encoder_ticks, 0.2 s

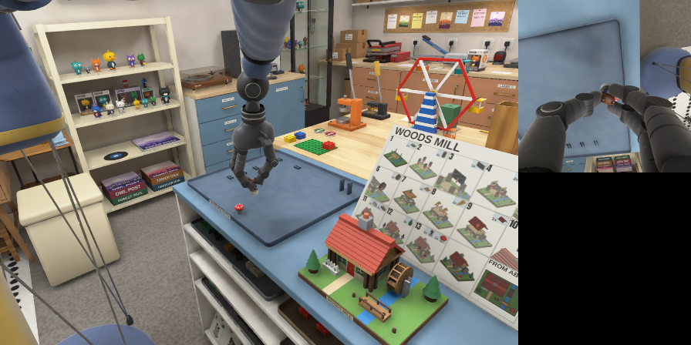R joints 82 79 -104 127 -66 -12 -22, 512 -448 142, 5 13 -99, -92 40 0, 8, tips 0 -15 176, 15 15 178, -15 15 178. Torso joints 850. Camera -46 -1036 544, 63 64 -43, 69 -72 -7
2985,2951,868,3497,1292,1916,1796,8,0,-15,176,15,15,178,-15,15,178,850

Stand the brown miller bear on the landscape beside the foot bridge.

2973,3011,880,3482,1301,1918,1829,0,0,-5,173,15,7,175,-15,9,175,850
